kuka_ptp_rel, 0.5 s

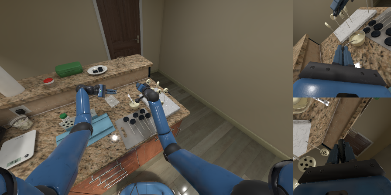R joints -20 30 96 7 -51 42, 736 45 1130, 87 42 -25, -12 69 72, 22. L joints 21 50 54 70 -98 56, 721 243 1079, 29 -88 -37, -75 3 -67, 7. Torso joints 663. Base. Camera 113 -2 1594, 72 -1 -69, -2 -100 0

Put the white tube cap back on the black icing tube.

R: PTP_REL {A1 -8.90, A2 -2.66, A3 0.81, A4 0.52, A5 10.02, A6 -37.55}
R: GRIP(19.8)
L: PTP_REL {A1 0.02, A2 0.03, A3 -0.08, A4 0.01, A5 0.00, A6 -0.05}
L: GRIP(4.7)
